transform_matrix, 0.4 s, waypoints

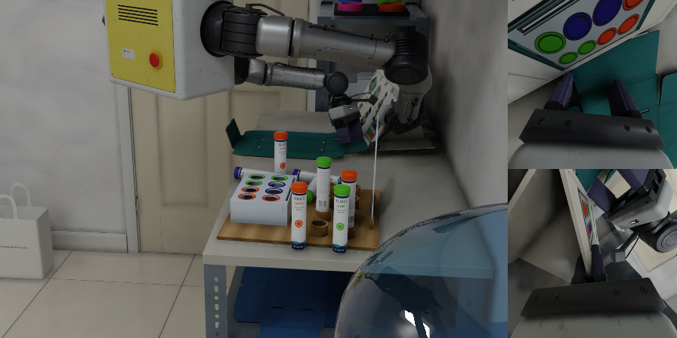R 613 -236 961, 59 77 -25, -62 63 46, 3. L 603 -126 881, 4 -37 -93, -99 -14 2, 60. Base. Camera -1097 -1389 1528, 67 66 -34, 70 -71 0
right matrix: -0.514 -0.621 0.592 0.613 0.116 0.633 0.765 -0.236 -0.850 0.462 -0.254 0.961; gripper: 0.003
left matrix: 0.140 -0.989 0.037 0.603 -0.919 -0.144 -0.366 -0.126 0.368 0.017 -0.930 0.881; gripper: 0.060
base: 0.000 0.000 0.000

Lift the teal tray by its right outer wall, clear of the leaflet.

right matrix: -0.512 -0.626 0.589 0.613 0.114 0.630 0.768 -0.236 -0.851 0.461 -0.251 0.961; gripper: 0.000
left matrix: 0.100 -0.994 0.031 0.603 -0.923 -0.105 -0.370 -0.117 0.371 0.008 -0.929 0.887
